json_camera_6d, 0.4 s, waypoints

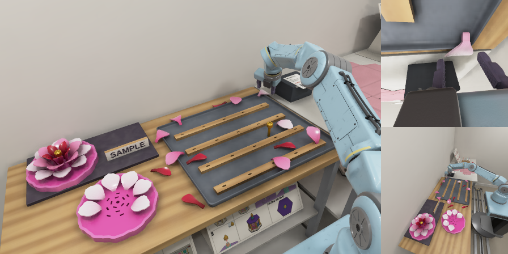R 350 -155 1151, 21 58 79, -72 -45 53, 58. Base. Camera 615, -8 -81 -59
{"arm": {"position": [0.350, -0.155, 1.151], "rotation": [-0.662, 0.677, -0.321, -0.719, -0.454, 0.526], "gripper": 0.058}, "base": [0.000, 0.000, 0.000]}

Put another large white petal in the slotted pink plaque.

{"arm": {"position": [0.352, -0.149, 1.162], "rotation": [-0.661, 0.678, -0.320, -0.720, -0.454, 0.525], "gripper": 0.058}, "base": [0.000, 0.000, 0.000]}
